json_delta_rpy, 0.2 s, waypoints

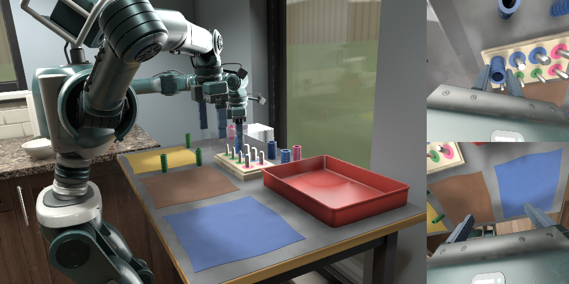R 308 -280 208, 0 0 -100, 0 -100 0, 110. L 528 -3 84, 1 0 -100, -43 -90 0, 34. Base. Camera -12 -1052 406, 37 89 -27, 91 -40 -6

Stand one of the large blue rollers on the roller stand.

{"left": {"position": {"x": 0.0, "y": 0.0, "z": 0.2}, "rotation": {"roll": 0.0, "pitch": 0.0, "yaw": -0.4}, "grip": 0.44}, "base": {"forward": -0.1, "left": 0.0, "turn_left": 0.0}}
